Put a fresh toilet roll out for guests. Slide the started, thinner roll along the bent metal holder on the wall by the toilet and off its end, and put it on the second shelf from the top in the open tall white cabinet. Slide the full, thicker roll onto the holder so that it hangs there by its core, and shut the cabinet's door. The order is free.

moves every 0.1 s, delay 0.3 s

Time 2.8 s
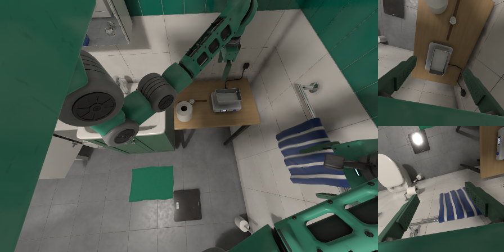C569 R588595253500600500494500600104e511563208 L543625376500600500493500600104e475590317 E586569

hold
E492498
E473492
E444482
E412472
E383463
E361457
E345452
E339450
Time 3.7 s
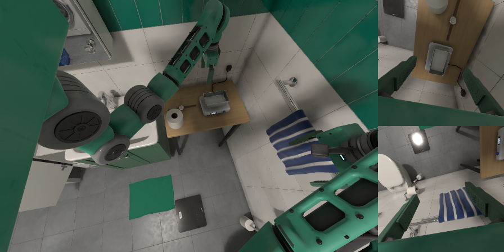C566 R583596268500600500475500597104e516564209 L516626380500600500474500597104e460591309 E575565

E341451
E355455
E375461
E404470
E438481
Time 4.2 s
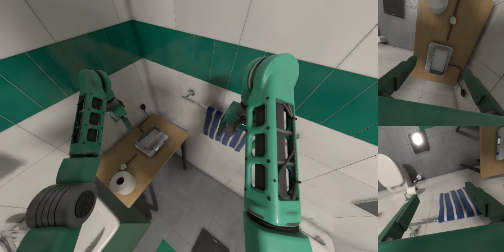C551 R536600313500600500413500550104e531568223 L409630343500600500413500549104e421595254 E529551

hold
hold
hold
hold
hold
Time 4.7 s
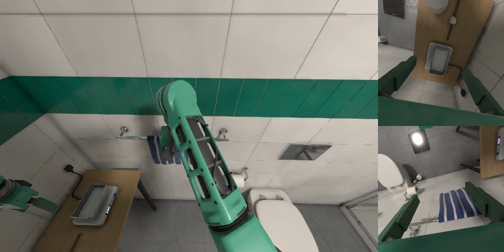C543 R493603317500600500400500502104e531571237 L367633284500600500400500502104e420598211 E501542

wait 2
B500496498
B500487492
B500474484
B500461476
B501450469
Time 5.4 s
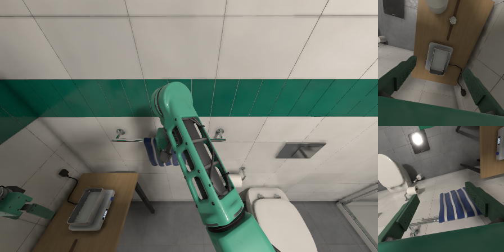C542 R491603317500600500400500501104e531571237 L366632282500600500400500500104e420598209 E500542

B503443465
B504438462
B505435460
B505436461
B505440463
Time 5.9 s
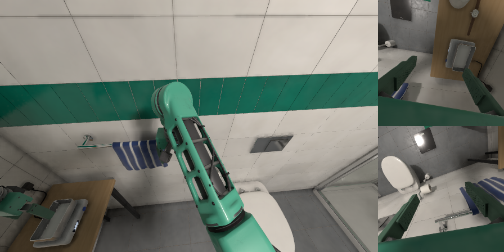C542 R492603317500600500400500501104e527571237 L366633282500600500400500500104e416598208 E500542

B504447467
B503456472
B503467479
B502480487
hold
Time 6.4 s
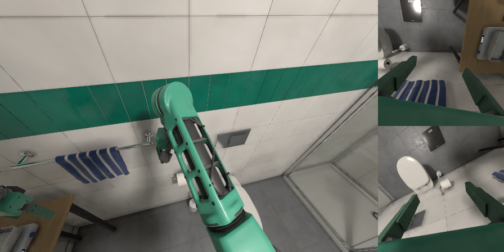C542 R492603317500600500400500501104e531571237 L366633282500600500400500500104e420598209 E500542

hold
hold
hold
hold
hold
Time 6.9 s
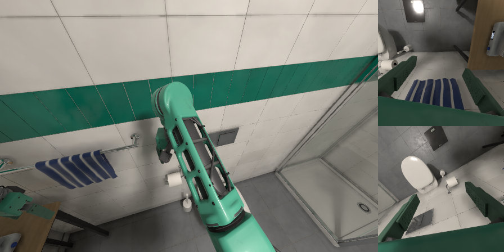C542 R492603317500600500400500501104e532571237 L366633282500600500400500500104e420598210 E500542

hold
R500501500 L500501500
R500504500e500504500 L500504500e500504500
R500509500e500509500 L500509500e500509500
R500513500e500513500 L500513500e500513500
R500517500e500517500 L500517500e500517500
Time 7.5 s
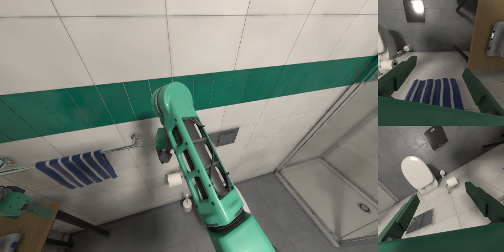C542 R492603317500600500400500501104e531571237 L366633282500600500400500500104e420598209 E500542

R500520500e500520500 L500520500e500520500
R500525500e500524500 L500525500e500524500
R500528500e500527500 L500528500e500526499
R500529500e500528500 L500528500e500527499
R500527500e500527500 L500526500e500526500
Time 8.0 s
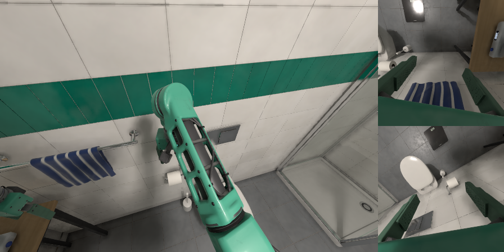C542 R492604317500600500400500501104e531570237 L366633282500600500400500500104e420597209 E500542

R500523500e500524500 L500523500e500524500
R500522500e500523500 L500523500e500523500
R500522500e500523500 L500523500e500523500
R500524500e500524500 L500524500e500524500
R500524500e500524500 L500524500e500524500
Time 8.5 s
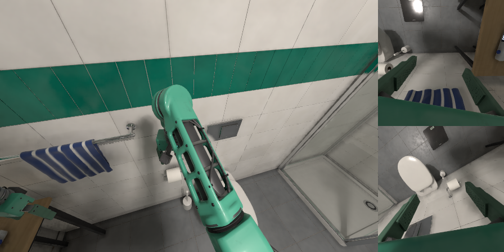C542 R492605317500600500400500501104e531571237 L366634282500600500400500500104e420598209 E500542

R500523500e500522500 L500522500e500523500
R500521500e500521500 L500521500e500522500
R500522500e500523500 L500522500e500523500
R500522500e500523500 L500522500e500522500
R500522500e500522500 L500522500e500522500
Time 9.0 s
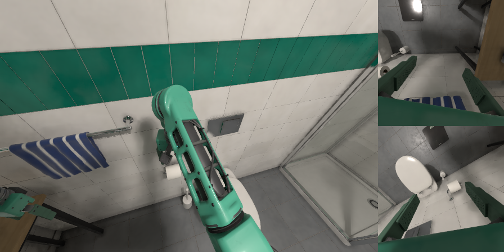C542 R492605317500600500400500501104e531571237 L366634282500600500400500500104e420598209 E500542

R500521500e500521500 L500521500e500521500
R500521500e500521500 L500521500e500521500
R500521500e500520500 L500521500e500520500
R500520500e500520500 L500520500e500520500
R500520500e500520500 L500520500e500520500
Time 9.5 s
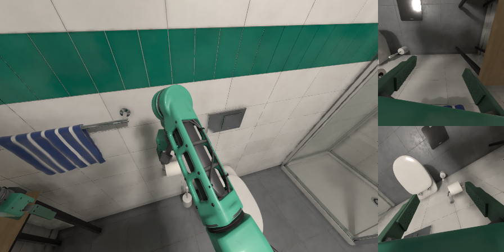C542 R492605317500600500400500501104e531571237 L366634282500600500400500500104e420598209 E500542

R500519500e500520500 L500519500e500520500
R500521500e500520500 L500521500e500521500
R500520500e500520500 L500520500e500520500
R500520500e500520500 L500521500e500520500
R500520500e500520500 L500520500e500520500
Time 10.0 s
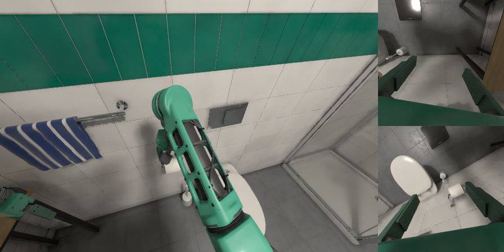C542 R492605317500600500400500501104e531571237 L366635282500600500400500500104e420598209 E500542

R500520500e500520500 L500520500e500520500
R500519500e500519500 L500518500e500519500
R500519500e500519500 L500519500e500519500
R500519500e500519500 L500519500e500519500
R500519500e500519500 L500519500e500519500
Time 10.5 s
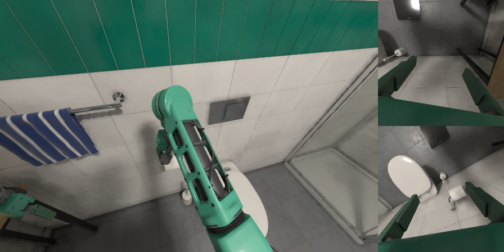C542 R492605317500600500400500501104e531572237 L366635282500600500400500500104e420599209 E500542

R500518500e500518500 L500519500e500519500
R500517500e500517500 L500517500e499518501
R500513500e499515501 L500513500e499515501
R500508500e499510501 L500508500e499510501
Re499505500 Le499505501
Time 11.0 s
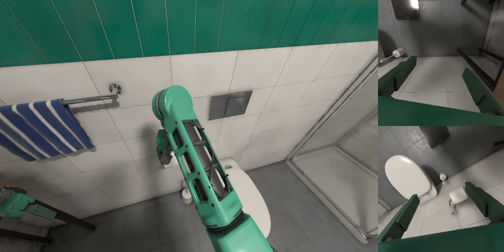C542 R492605317500600500400500501104e531572237 L366635282500600500400500500104e420599209 E500542

hold
R500501500
hold
hold
R505501500501497499500 L508504506501503502500
R512502500502493497500 L517507512503506504500
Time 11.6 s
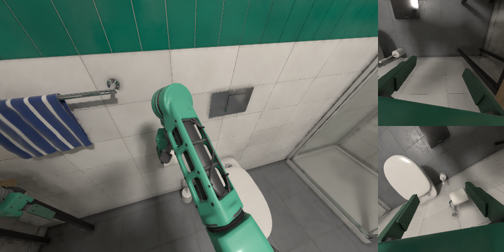C542 R492604317500600500400500501104e531572237 L366634282500600500400500500104e420599210 E500542

R520502500503489495500e505506494 L530512520505509506500e509510496
R526503500503486493500 L537513525507511508500
R528502500503484493500 L542515530508514510500
R530502501503482492500 L544515532508515510500
R530500501503482492500 L545516532508515510500
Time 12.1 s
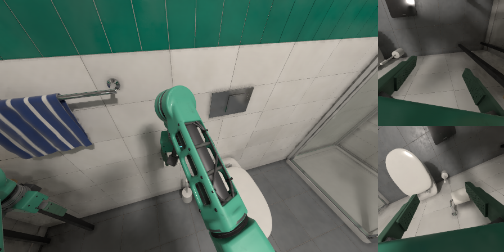C542 R497604317504600503401505490104e533573236 L374637287494600504401494509104e424603208 E500542

R530500501503482492500 L545515533508515510500
R529499500503483492500e510513488 L544515532508515510500e510510495
R530499500503483492500 L545514533508515510500
R530498500503483492500 L545514532508515510500
R530497500502482492500 L545513533509515509500
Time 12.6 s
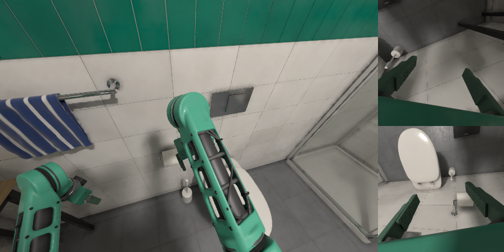C542 R512605317515598512410519461104e537576230 L396644303480596521409474532104e434612204 E500542

R530498500502482492500 L545514533509515509500
R529498501502483492500 L545514534508514510500
R529497501502483492500 L546513533508514510500
R529496501502482492500e506504492 L547512534508515510500e510512507
R529496500502483492500 L546512533508515510500
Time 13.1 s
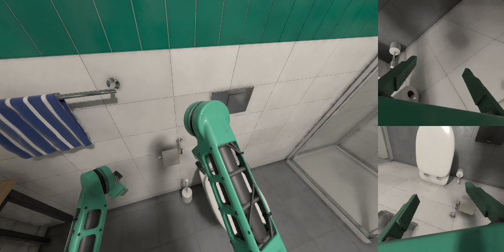C542 R527603317523595522429532437104e543581223 L419651319472587540425454548104e440617202 E500542

R529496500502483492500 L546512533508515510500
R529496500502483492500 L547513533508515510500
R528496501502482492500 L547512533508515510500
R528496501502482492500 L548512534508515510500
R528496501502483492500 L546511533508514510500
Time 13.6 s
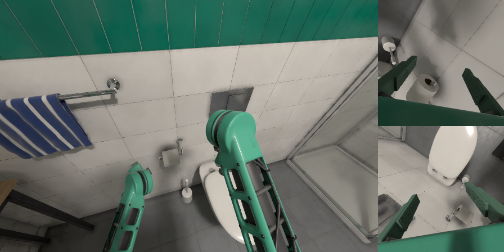C542 R541602318527590533456542421104e548587217 L442658336470576558448436557104e446622206 E500542

R527497501502484493500 L545511532508514510500
R524498501501485493500 L541510529507513509500
R519498501501488495500 L532508523505510507500
R513498500501491496500 L523505517504507505500
R506499500 L511502509502504503500
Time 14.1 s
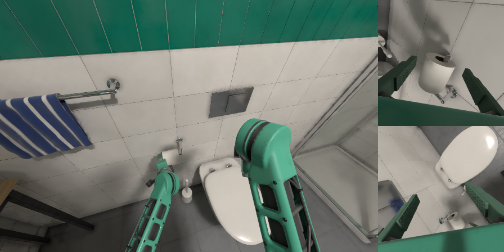C542 R555600318527585544487549414104e553595211 L466663352475562574475422557104e452623214 E500542

L503502503
hold
R500500500
hold
hold
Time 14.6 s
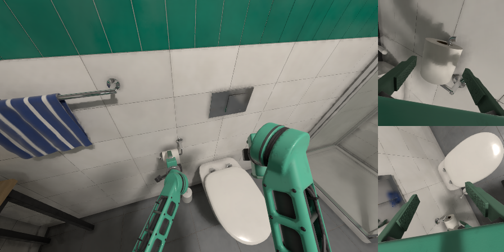C542 R560599318526584548499550413104e555598209 L475665358478557579485418555104e456622219 E500542

hold
L499500500
L499500500
L499500500
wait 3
L498505506
L497510513
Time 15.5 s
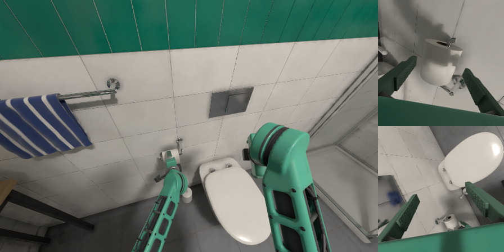C542 R560599318526584548499550413104e555598209 L474665358478557579485418555104e456622219 E500542

L495516521
L494518525
L493519525
L494516521
L495512517
L496510513
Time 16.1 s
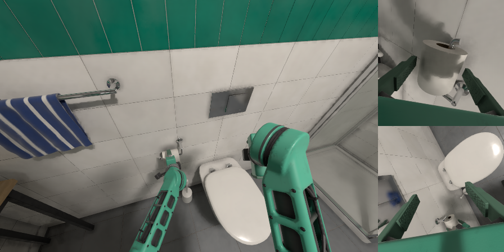C542 R560599318527584548499550413104e555598209 L472671365478557579485418555104e457619226 E500542

L497506508
hold
hold
L501500499500500499485
hold
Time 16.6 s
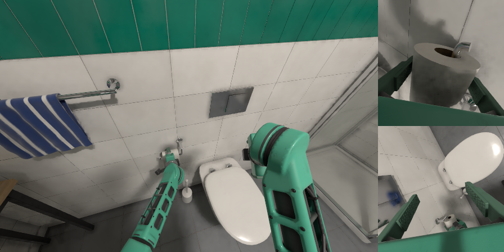C542 R560599318527584548499550414104e555598209 L470677373478557579485418555104e458614236 E500542

hold
hold
hold
hold
L500499500
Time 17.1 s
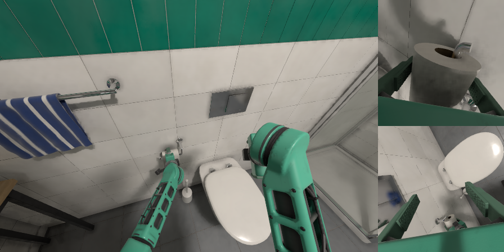C542 R560599318526584548499550413104e555598209 L470677373478557579484418555101e458614236 E500542

L499491499
L497484498
L488484497
L478493495
L468499492500500500494
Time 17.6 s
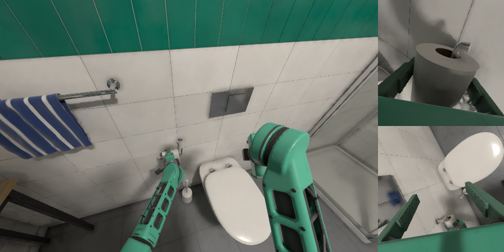C542 R560599318526584548499550413104e555598209 L470676373478558579484418556094e458614235 E500542

L463500490
L461500489
L460500489
L460499489
L461499489500500501500
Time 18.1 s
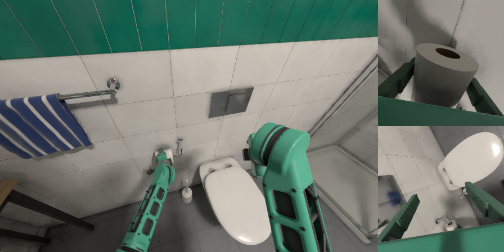C542 R560599318526584548499550413104e555598209 L459672370479558579484418556093e452618229 E500542

L462495486500501503500
L467490482500501505500
L482479476500503511500
L497469472500504516500
Re500501500 L507461471500505519500e503502467
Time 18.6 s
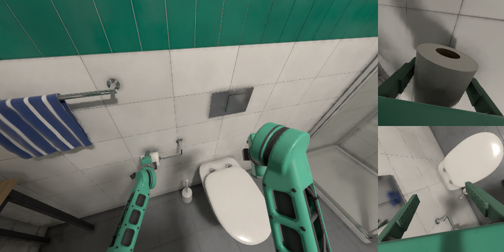C542 R560599318526584548499550413104e555598209 L439671364478557579486418556091e445623220 E500542

L509460472500505520500
L507458474500505520500
L507458474500505520500
L507456476500505520500
L507455477500505520500
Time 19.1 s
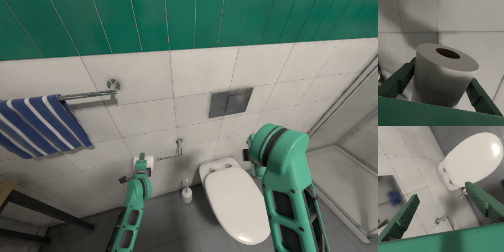C542 R560600318526584548499550413104e555599209 L436657351470551581511418556091e444626205 E500542

L506455479500504520500
L506454480500504520500
L506452481500505520500
L506452481500505520500
L506450482500505520500
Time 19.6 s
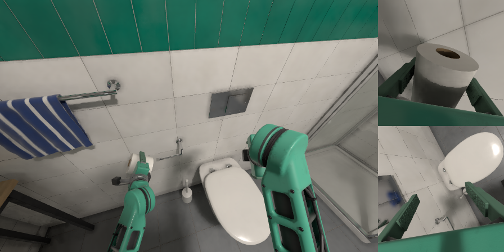C542 R560600318526584548499550413104e555599209 L439636338462539584543427554091e444626193 E500542

L506450483500504520500
L506448485500504520500
L505448486500504520500
L505446487500505520500
L505447487500505519500
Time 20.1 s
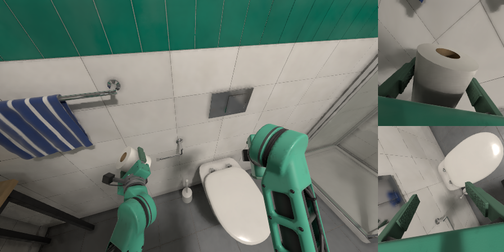C542 R560600318526584548499550413104e555599209 L441614330459527587567444549091e444624187 E500542

L505445488500505520500
L505445489500505520500
L505446490500504519500
L504450490500504517500
L503460492500503514500
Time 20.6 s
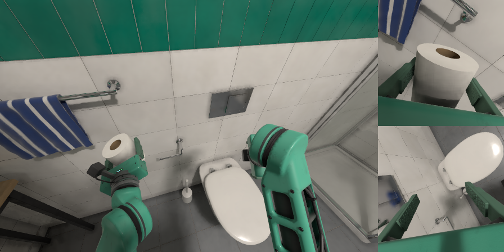C542 R560600318526584548499550413104e555599209 L444585322459511591587474543091e443620184 E500542

L502471495500503510500
L501485498
hold
hold
hold
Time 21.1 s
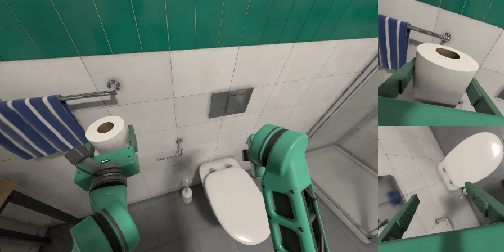C542 R560600318526584548499550413104e555599209 L446564318463501593593499537091e444617185 E500542

B500501504
B500504514
L500500500 B500507528
L499500500500500501500 B500510543
B499513555
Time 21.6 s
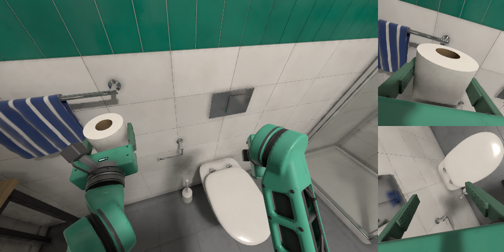C542 R560600318527584548499550413104e555599209 L446562317464501593593499536091e444616186 E500542

B499516565
B499517571
B499517575
B499517574
B499516568
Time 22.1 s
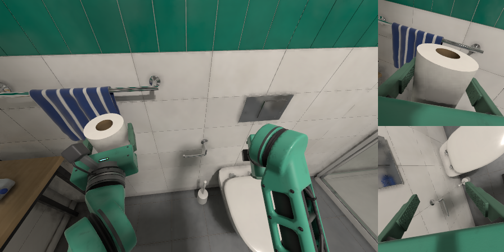C542 R560600318527584548499550413104e557599208 L446562317464500593593500536091e445616187 E500542

B499515562
B499512551
B500509539
B500505523
B500502510
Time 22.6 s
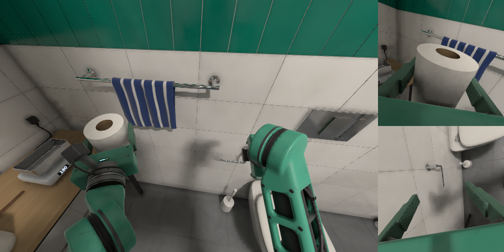C542 R560600318527584548499550413104e557599208 L446562317464500593593500536091e444617186 E500542

B501502510
B503505521
B504508537
B505511551
B507513561
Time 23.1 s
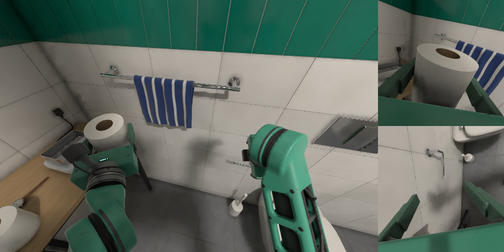C542 R560600318527584548499550413104e555599209 L446562317464500593593500536091e444616186 E500542

B508515568
B508516573
B507516575
B507515571
L500500499 B506514564
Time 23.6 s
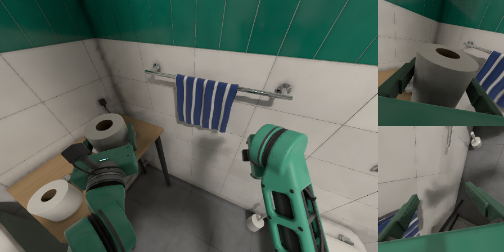C542 R560600318527584548499550413104e557599207 L446562317464500593593500536091e444617186 E500542

B506512556
B505509544
B503506530
B501503514
B501501508
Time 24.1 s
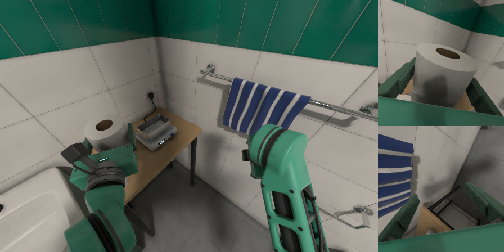C542 R560600318527584548499550413104e556599208 L446562317464500593593500536091e444617186 E500542

B503502515
B506504531
B509506546
B511508557
B513509566
